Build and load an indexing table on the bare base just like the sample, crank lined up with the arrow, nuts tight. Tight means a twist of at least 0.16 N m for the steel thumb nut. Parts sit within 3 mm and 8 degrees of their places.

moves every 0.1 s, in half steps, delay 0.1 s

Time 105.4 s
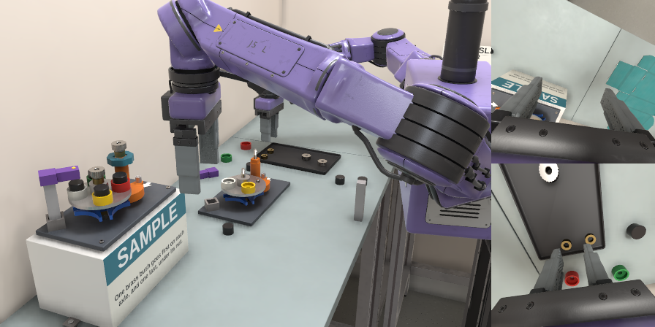C524 R513652632499600499452499412034e595582628 L478585428500600500480500402094e543552381

hold
R501504503
hold
hold
R501516498501500498500
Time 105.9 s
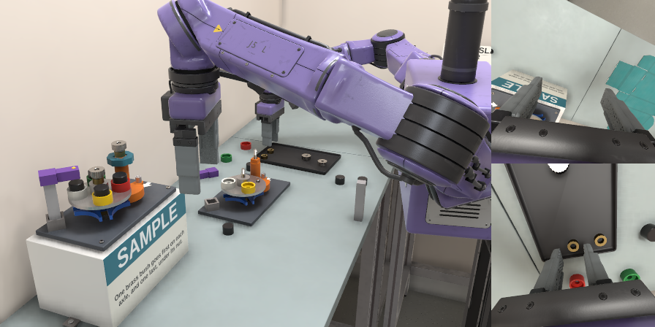C524 R513655634499600500453500412034e596582628 L478585428500600500480500402094e543552381

R503530497
R503540499501502498500
R503542499
R500530500
hold
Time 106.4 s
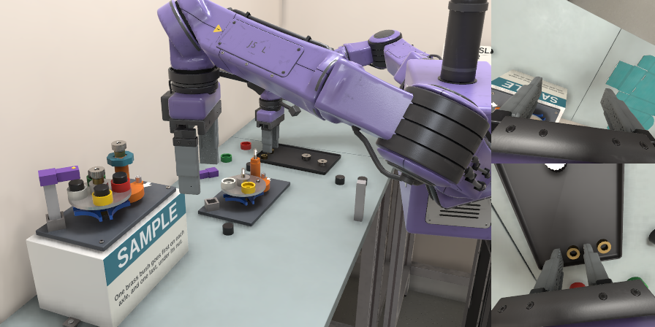C524 R513661633500600500452500412034e594582627 L478585428500600500480500402094e543552381

hold
R500500500500500500475
R502500501
hold
hold
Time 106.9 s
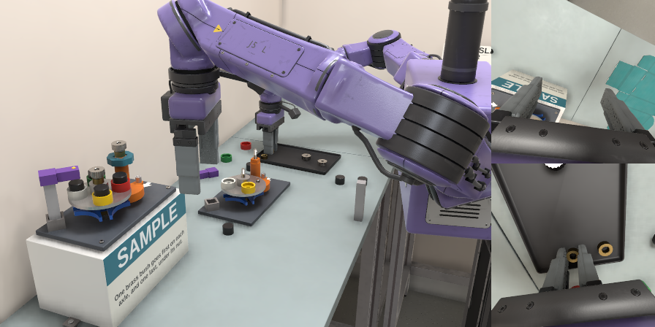C524 R514662633500600500452500412019e594583627 L478585428500600500480500402094e543552381

R500500500
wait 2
R499480497
R497460489
R490436461e508496501
R482424427498498499500
R472420392
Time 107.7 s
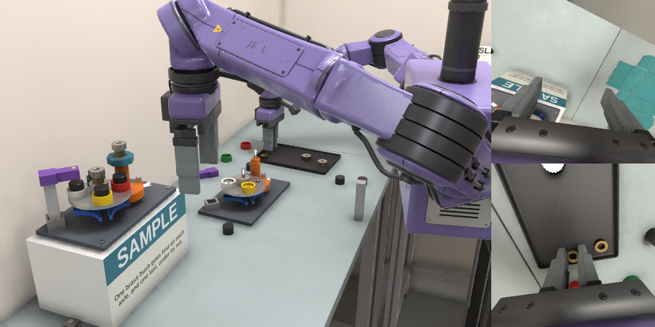C524 R513656630500600500452500412019e595582627 L478585428500600500480500402094e543552381

R468420367
R464424353500498500500
R464426347
R463426345498496499500e430444475
R463426343e423440466
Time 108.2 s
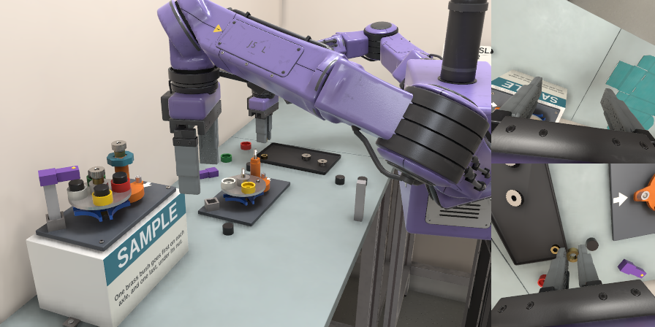C524 R506640604500600500453500412019e585573625 L478585428500600500480500402094e543552381

R463430343e416436456
R462438340e412436446
R459454337500498500500e407440436
R460474333e400448425
R462498340e403464424
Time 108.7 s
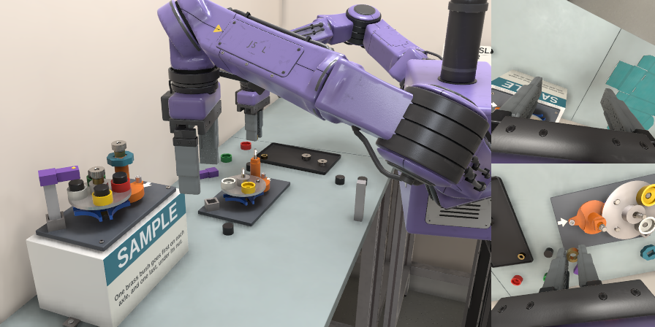C524 R498628572500600501454501411019e567561614 L478585428500600500480500402094e543552381

R465516356497498501500
R474532395
R484538434497498501500
R494532468
hold
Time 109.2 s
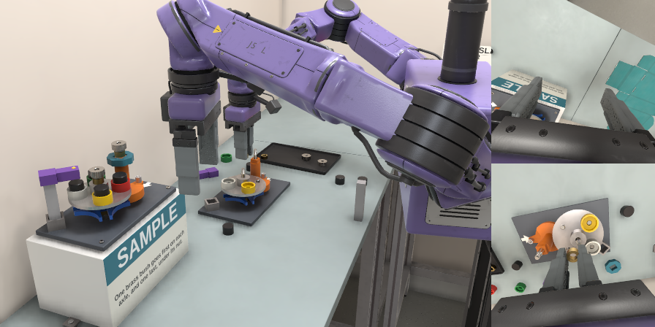C524 R493632549501600500455501410019e554558603 L478585428500600500480500402094e543552381

R499508497
hold
hold
hold
R500502500
R500506500
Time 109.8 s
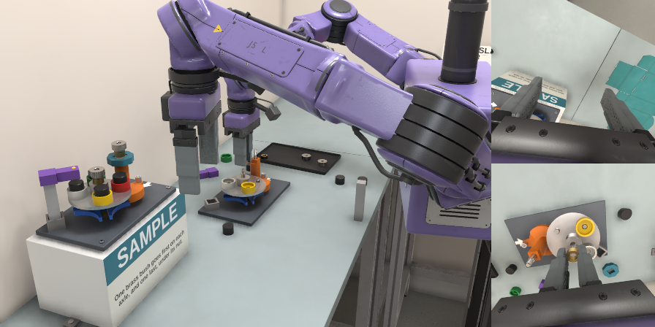C524 R493633549500600500456500410019e554559603 L478585428500600500480500402094e543552381

R498510499
R498512499
R498514499
R499514502
R501514503
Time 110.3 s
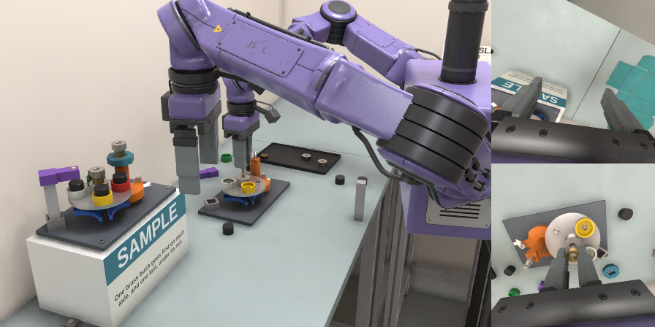C524 R492635548500600500456500410019e553560602 L478585428500600500480500402094e543552381

R502514501
R500514500
R500514500
R500514500e497512503
R500514500
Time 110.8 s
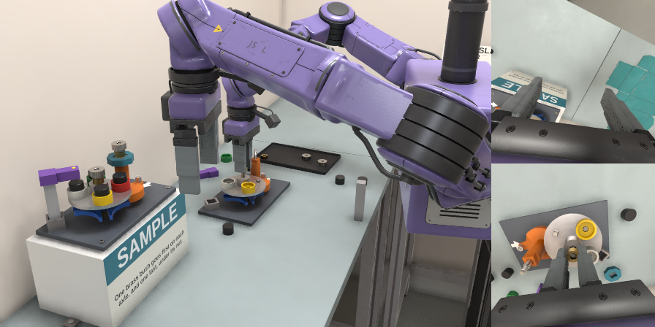C524 R493638549500600500456500410019e553561603 L478585428500600500480500402094e543552381

R500514500
R500514500
R500514500
R500514500
R500510500
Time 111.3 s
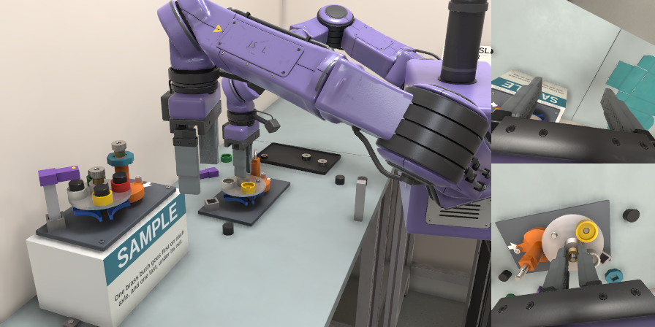C524 R493641549500600500456500410019e552562603 L478585428500600500480500402094e543552381

R500506500
hold
hold
R500502500500500500510
R500502500500500500507
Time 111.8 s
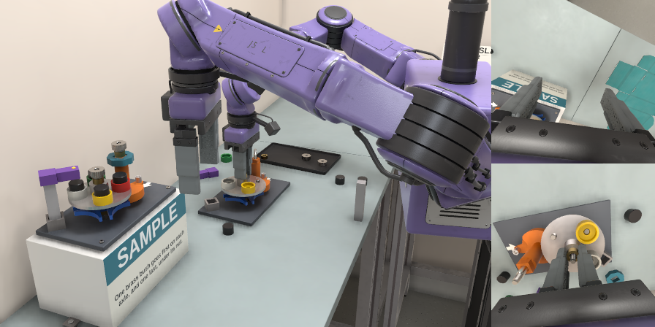C524 R492642549500600500456500410020e552563603 L478585428500600500480500402094e543552381

hold
hold
R502496501
R502482501
R501464498
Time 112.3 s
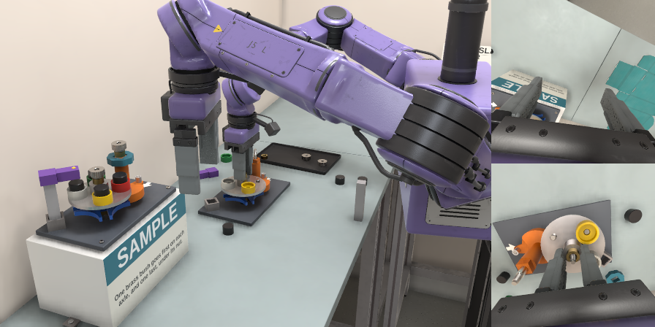C524 R493642549500600500456500410026e552562603 L478585428500600500480500402094e543552381

R496446486e503478490
R490440465e491476476
R480464432e469482454
R471500402500500500514e445494429
R465542383e428514411
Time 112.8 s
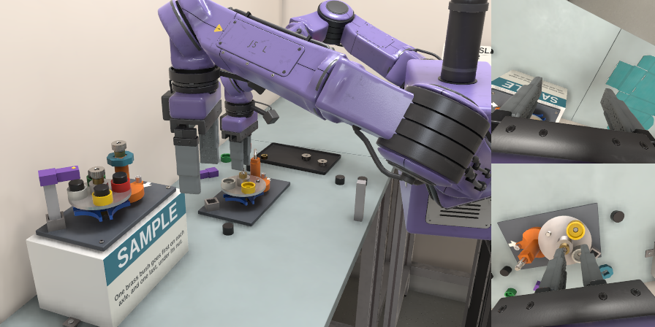C524 R490634540500600500455500410032e549559597 L478585428500600500480500402094e543552381

R465570377e424532404
R468584386e431542408
R474584405e444546421
R483574436e460542443
R491560463e477532467
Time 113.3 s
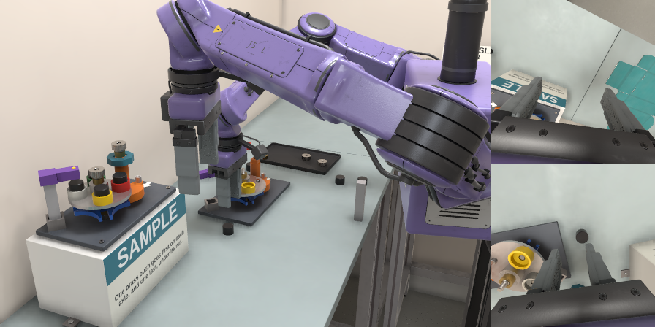C524 R484648519501600500455501411040e536566579 L478585428500600500480500402094e543552381

R497538484e488522486
hold
R500508500
hold
R500502500
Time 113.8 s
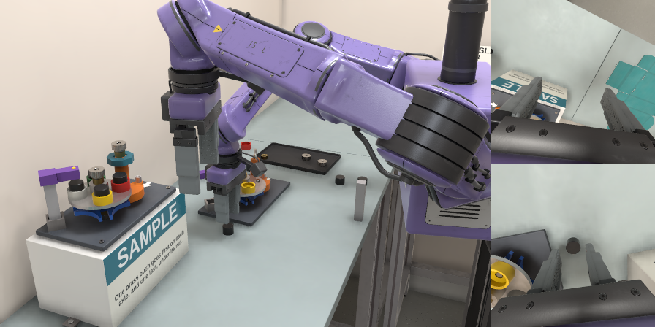C524 R484653517500600500455500410040e534568578 L478585428500600500480500402094e543552381

hold
R500508500
R500524500
R500536500
R499544502
R499536502
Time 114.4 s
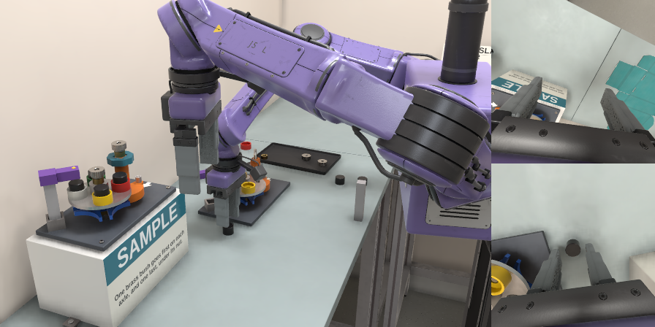C524 R484657517500600500455500411040e533570577 L478585428500600500480500402094e543552381

R500524500
hold
hold
R500500500500500500475
hold
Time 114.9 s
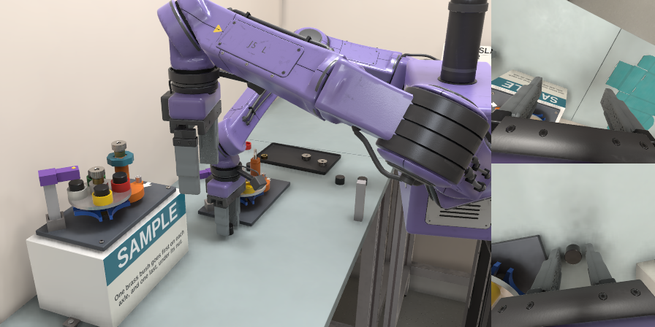C524 R484661517500600500455500411040e533572576 L478585428500600500480500402094e543552381

hold
hold
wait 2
R499484502e503496505
R500464506502496501500e507486511
R501436523502482501500e516476528
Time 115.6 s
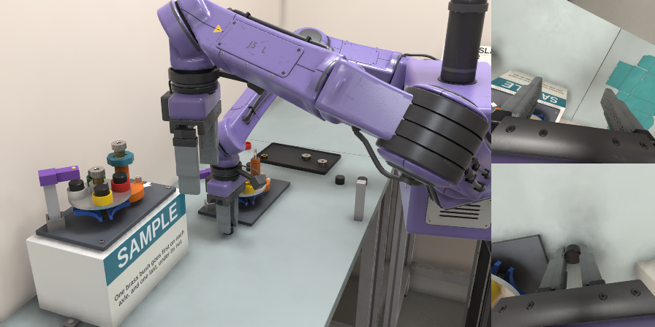C524 R483659518500600500456500410024e533571577 L478585428500600500480500402094e543552381

R502414545500464500500e527468547
R502398572500444500500e539466567
R502392591501428498500e548472579
R502402604501418498500e549484581
R502422604501416498500e548498577
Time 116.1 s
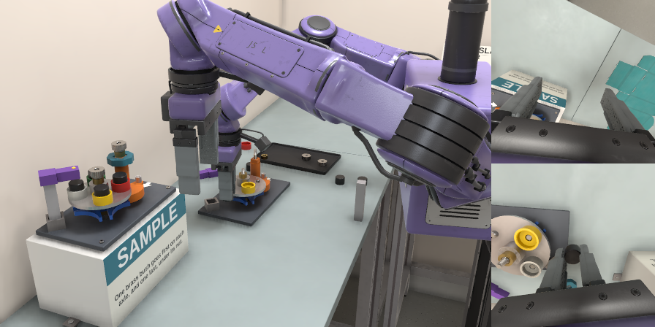C524 R484640531499600500491500400024e541566590 L478585428500600500480500402094e543552381

R503452594503426499500e541510566
R502482577503440499500
R502508551503460499500
R499524529500476500500
R500524513
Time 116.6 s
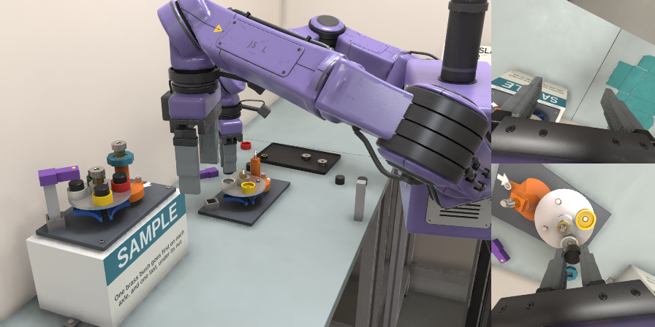C524 R484636545500600500530500404024e546568599 L478585428500600500480500402094e543552381

R501516504500496500500
hold
hold
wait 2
R500504500
R499508502
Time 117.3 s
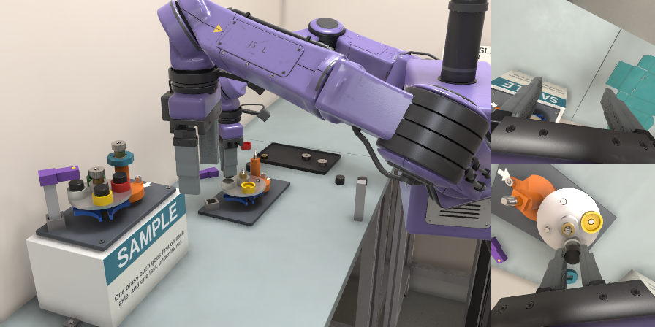C524 R484638545500600500531500405024e546569600 L478585428500600500480500402094e543552381

R499512502
R500512500
R500512500
R500514500500498500500
R500514500
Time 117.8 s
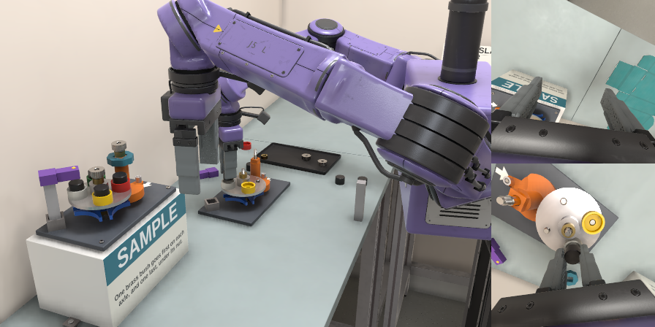C524 R484640546500600500531500405024e546570600 L478585428500600500480500402094e543552381

R500514500
R500512500
R500510500
R500508500
hold
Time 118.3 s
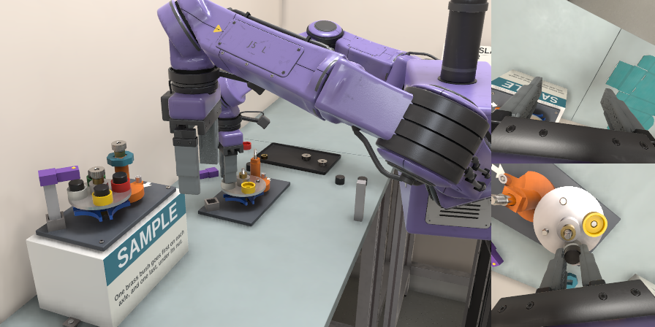C524 R484643546500600500532500405024e546571600 L478585428500600500480500402094e543552381

hold
hold
hold
R502502501500500500510
R502500501500500500508
hold
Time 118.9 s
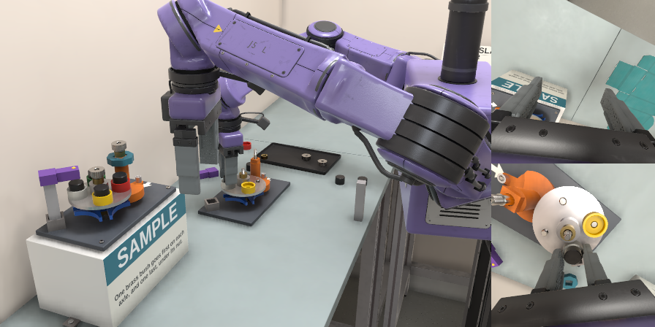C524 R484644546500600500532500405034e546571600 L478585428500600500480500402094e543552381

hold
R500490500
R500476500498500499500
R503454511498498499500e513486511
R508434532498496499500e528480524
R516430566500490500500e545484542
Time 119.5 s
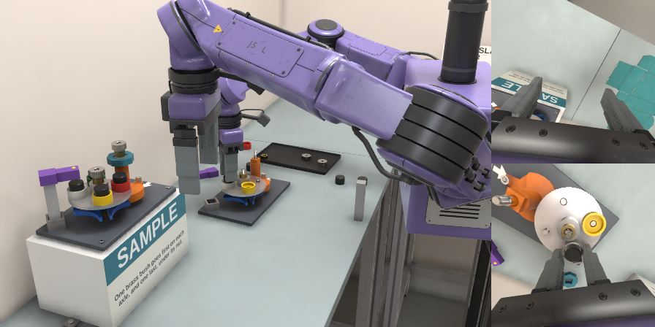C524 R484638547500600500533500406032e547569601 L478585428500600500480500402094e543552381

R525440603500484500500e563492559
R533464631500478500508e579508572
R536488647501474498500e585522574
R539516650501474498500e586536570
R538542647501474498500
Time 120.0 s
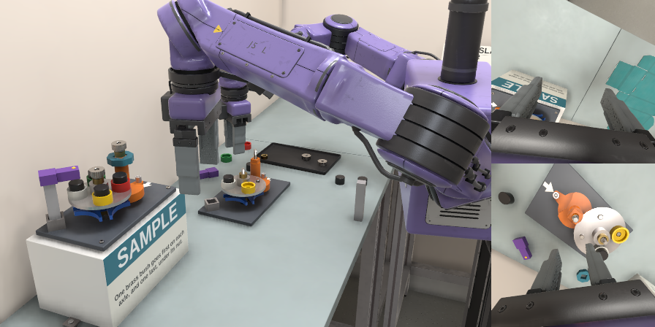C524 R489630568500600499544499410040e562571614 L478585428500600500480500402094e543552381

R536564640501476498500
R535576636503476499500
R532580626502480501500
R529580611502482501500
R523574583500486500500
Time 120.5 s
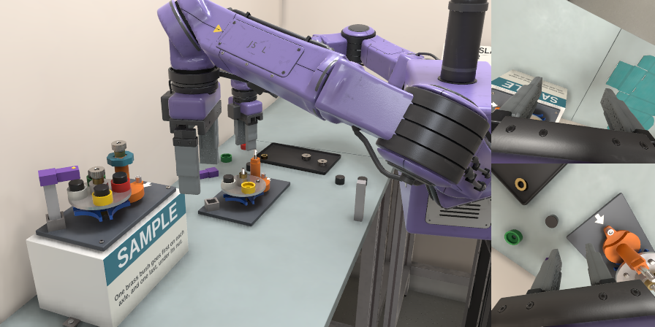C524 R496643595500600499558499418040e576579623 L478585428500600500480500402094e543552381

R515562551e520528509
R506544525e509524505
R503526509e501516503
R501510503502500501500
hold
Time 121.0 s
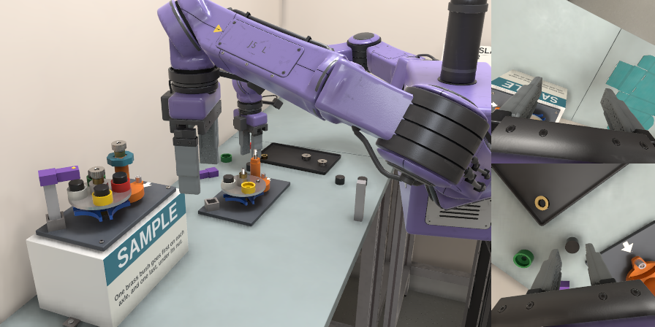C524 R498653604501600499562499422040e578584624 L478585428500600500480500402094e543551380

hold
hold
R498516499
R497530501
R498542499
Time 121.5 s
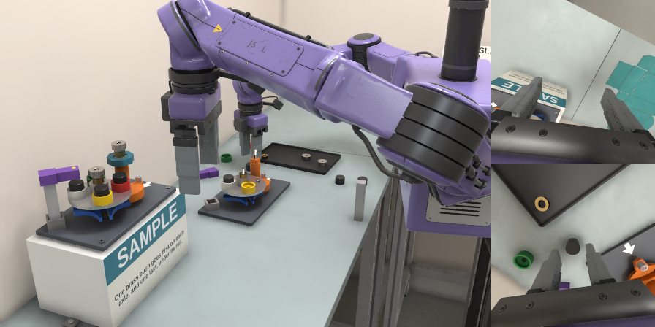C524 R498654604500600500562500421040e578584624 L478585428500600500480500402094e543551380

R500542500
R500530500
R500516500
hold
R500502500500498500475
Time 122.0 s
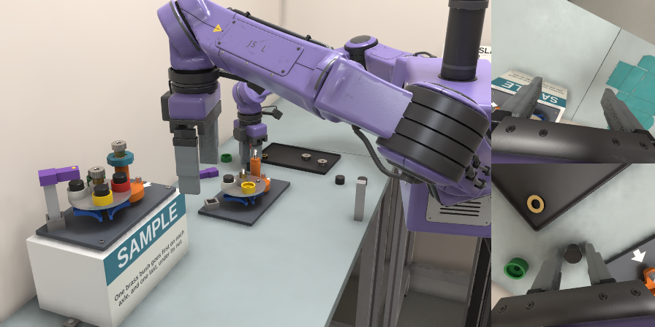C524 R498661604500600500562500421040e577585624 L478585428500600500480500402094e543551380

hold
hold
hold
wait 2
R501484498
R500466494502496501500
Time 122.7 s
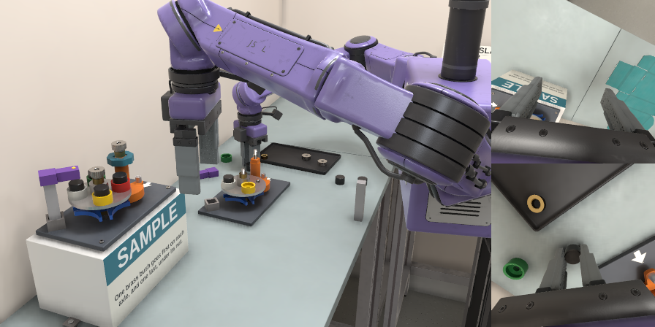C524 R498661604500600500562500422024e577585624 L478585428500600500480500402094e543551380

R498440474501486503500
R497420451502474501500
R498404423500460500500e485474493
R496396402500448500500e473470487
R496394391501440498500e467470485
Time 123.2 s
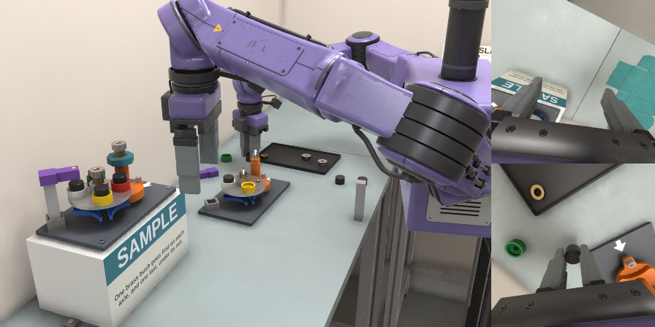C524 R497647596499600501573501432024e576581623 L478585428500600500480500402094e543551380

R496394385501438498500
R498400379501434498500
R496410372500432500500
R496440364498426499500
R495472355498422499500e424484450
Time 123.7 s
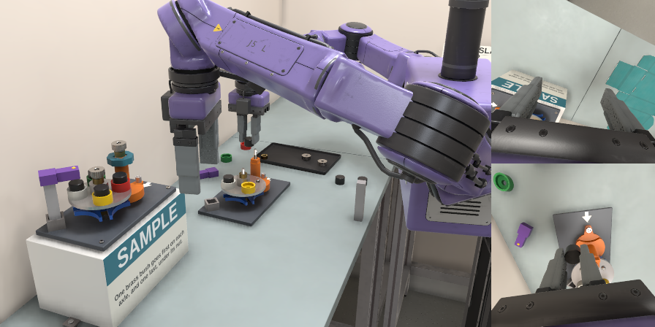C524 R497628572499600501595501470024e565573617 L478585428500600500480500402094e543551380

R494506351501418498500e417500443
R495530355500422500500e418518442
R496548379498434499500e429530447
R497558406497450501500
R500560443497468501500
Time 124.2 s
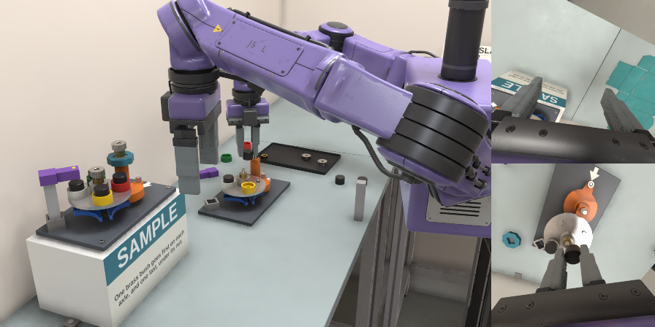C524 R496630545500600501598500522024e550575606 L478585428500600500480500402094e543551380

R499552470
R499536489
hold
R500506500500500500500
hold
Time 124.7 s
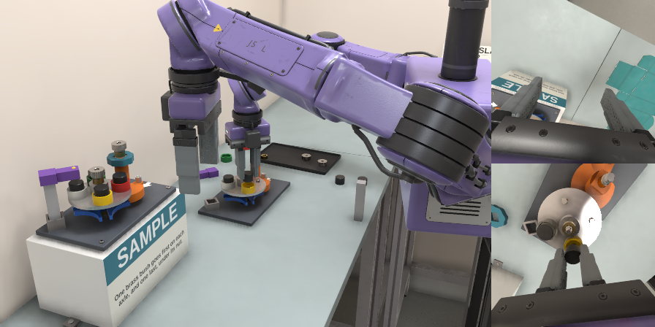C524 R495638539499600500595500532024e548579605 L478585428500600500480500402094e543551380

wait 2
R500502500
R502508501
R502512501
R501514503
R501514503
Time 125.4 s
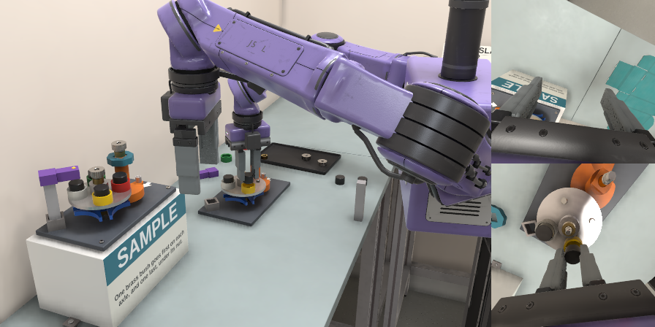C524 R496640540500600500595500531024e548579605 L478585428500600500480500402094e543551380

R501516503
R502516501
R500516500
R500512500
R500508500
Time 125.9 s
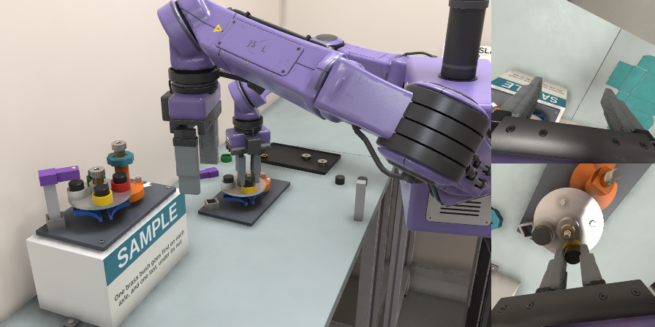C524 R496643540500600500595500532024e548581605 L478585428500600500480500402094e543551380

hold
hold
R500502500500500500510
R500502500501500498508
hold
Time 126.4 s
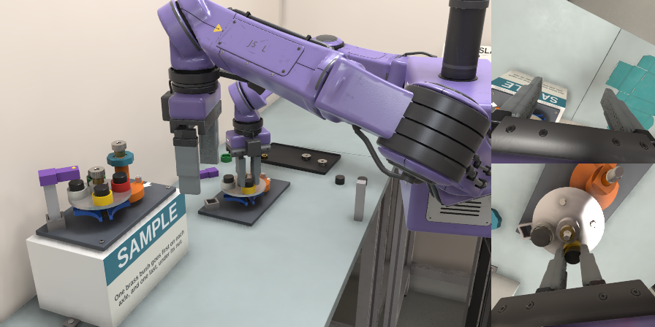C524 R496643540500600500595500532034e548581605 L478585428500600500480500402094e543551380

hold
R500496500
R499480502e503496503
R499460510500502500500e508486507
R493436534500508500500e518474514
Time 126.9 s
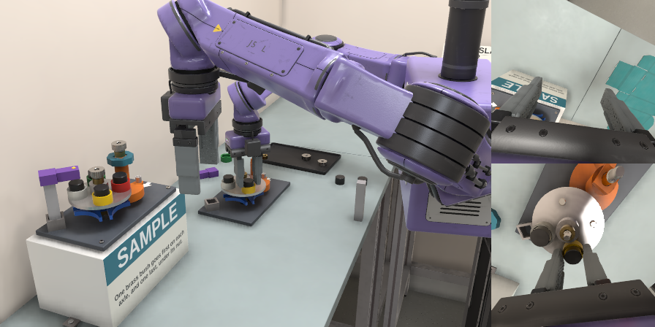C524 R496642540500600500595499532032e548580605 L478585428500600500480500402094e543551380

R487422565500516500500e532466525
R481424603500526500500e548470539
R475440635500534500516e558482547
R472468655500538500500e560498547
R470496663500540500500
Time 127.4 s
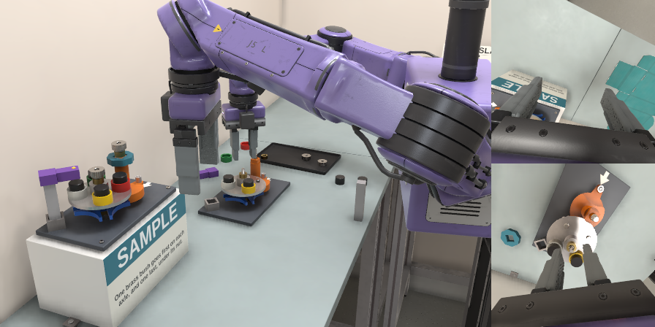C524 R492629557500600500598500517048e557576612 L478585428500600500480500402094e543551380

R470524663500540500500
R470546661500538500500
R470560661503538499500e532534523
R471566659502538501500
R473568660502538501500
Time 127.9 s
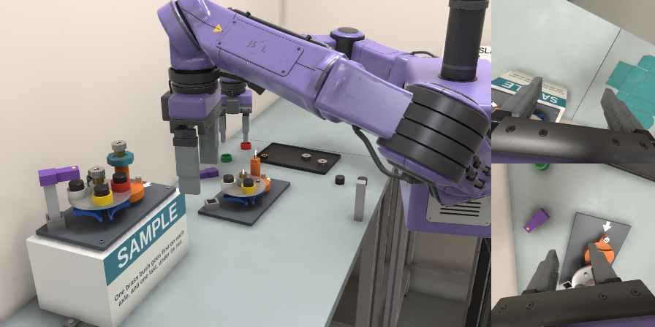C524 R486635589501600500600499491048e565580618 L478585428500600500480500402094e543551380

R472568655502538501500
R475568646502534501500
R478566625502530501500e485530493
R483562589502522501500e487530489
R490556551
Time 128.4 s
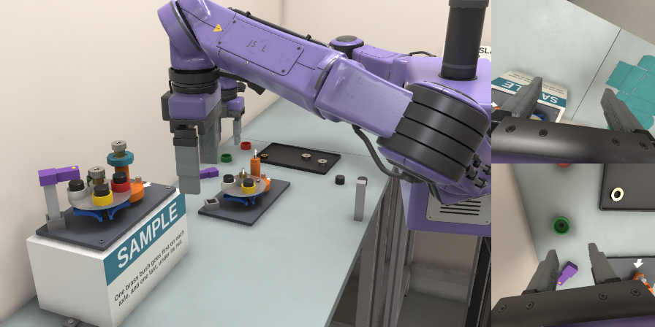C524 R481648617501600500594499467048e563586618 L478585428500600500480500402094e543551380

R494538523
R498520508
hold
hold
hold
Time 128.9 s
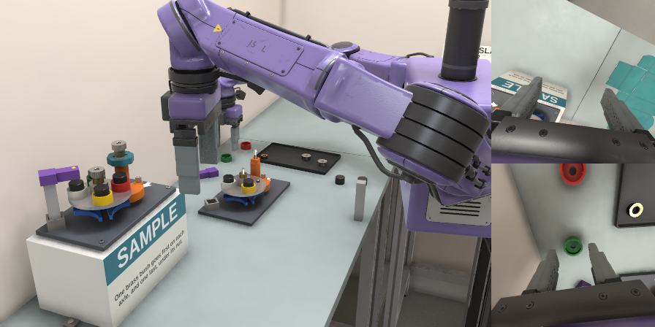C524 R480654622501600500593499464048e562588617 L478585428500600500480500402094e543551380

R498518499501500503500
R499534497
R499548497
R499548497
R500536500
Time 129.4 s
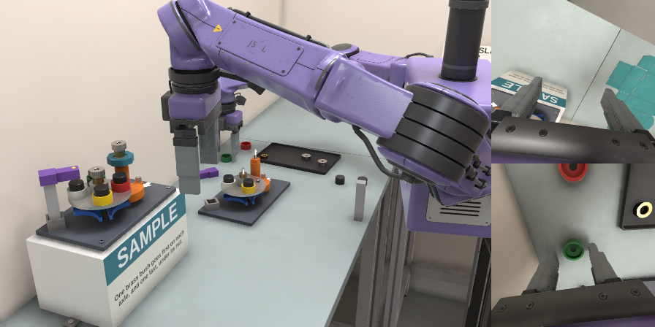C524 R479660622500600501593500463048e562590617 L478585428500600500480500402094e543551380

hold
hold
R500500500500500500475
hold
R500500500
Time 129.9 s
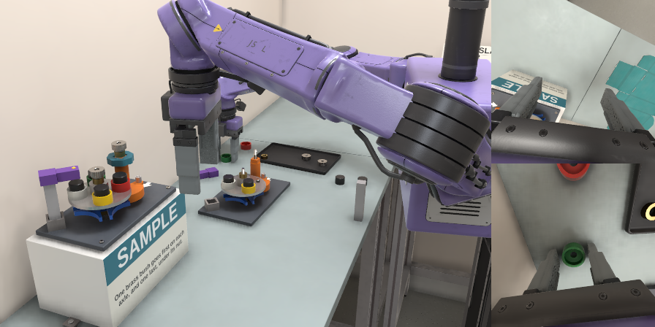C524 R479662622500600501593500464032e562591616 L478585428500600500480500402094e543551380

hold
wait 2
R501480496
R502460486
R508438456500496500500e518482510
R514428420500492500500e519476513
